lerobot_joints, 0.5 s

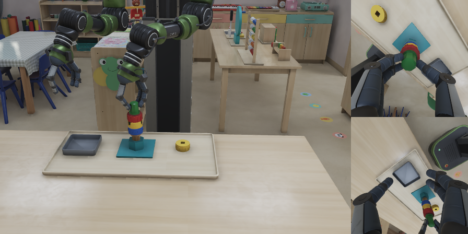R joints 14 -4 108 -11 -66 -163, 489 -343 225, 0 0 -100, -86 50 0, 70, tips 0 -44 146, 12 43 147, -12 43 147. L joints -32 20 73 11 -59 160, 553 -87 187, -4 6 -100, 66 -75 -7, 24, tips 0 21 145, 12 -20 147, -12 -19 147. Torso joints 813. Base. Camera 1701 101 671, -91 -3 -42, -4 100 1
{"right_j1.pos": 13.9, "right_j2.pos": -3.5, "right_j3.pos": 108.4, "right_j4.pos": -11.4, "right_j5.pos": -66.2, "right_j6.pos": -162.9, "right_grip.pos": 55, "right_thumb_x.pos": 0.0, "right_thumb_y.pos": -44.1, "right_thumb_z.pos": 145.6, "right_index_x.pos": 11.5, "right_index_y.pos": 42.7, "right_index_z.pos": 146.6, "right_middle_x.pos": -11.5, "right_middle_y.pos": 42.7, "right_middle_z.pos": 146.6, "left_j1.pos": -31.6, "left_j2.pos": 20.2, "left_j3.pos": 72.8, "left_j4.pos": 11.4, "left_j5.pos": -58.5, "left_j6.pos": 159.7, "left_grip.pos": 19, "left_thumb_x.pos": 0.0, "left_thumb_y.pos": 21.5, "left_thumb_z.pos": 144.8, "left_index_x.pos": 11.5, "left_index_y.pos": -20.3, "left_index_z.pos": 146.8, "left_middle_x.pos": -11.5, "left_middle_y.pos": -18.9, "left_middle_z.pos": 146.5, "t1.pos": 812.5, "forward.pos": 0.0, "left.pos": 0.0, "turn_left.pos": 0.0}

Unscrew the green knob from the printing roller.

{"right_j1.pos": 13.9, "right_j2.pos": -3.5, "right_j3.pos": 108.3, "right_j4.pos": -11.4, "right_j5.pos": -66.2, "right_j6.pos": -162.9, "right_grip.pos": 55, "right_thumb_x.pos": 0.0, "right_thumb_y.pos": -43.5, "right_thumb_z.pos": 145.2, "right_index_x.pos": 11.5, "right_index_y.pos": 43.1, "right_index_z.pos": 146.6, "right_middle_x.pos": -11.5, "right_middle_y.pos": 43.1, "right_middle_z.pos": 146.6, "left_j1.pos": -27.8, "left_j2.pos": 26.8, "left_j3.pos": 62.6, "left_j4.pos": 34.9, "left_j5.pos": -81.4, "left_j6.pos": 100.8, "left_grip.pos": 30, "left_thumb_x.pos": 0.0, "left_thumb_y.pos": 27.3, "left_thumb_z.pos": 145.3, "left_index_x.pos": 11.5, "left_index_y.pos": -26.9, "left_index_z.pos": 146.7, "left_middle_x.pos": -11.5, "left_middle_y.pos": -26.5, "left_middle_z.pos": 146.4, "t1.pos": 812.5, "forward.pos": -0.1, "left.pos": 0.1, "turn_left.pos": 0.0}
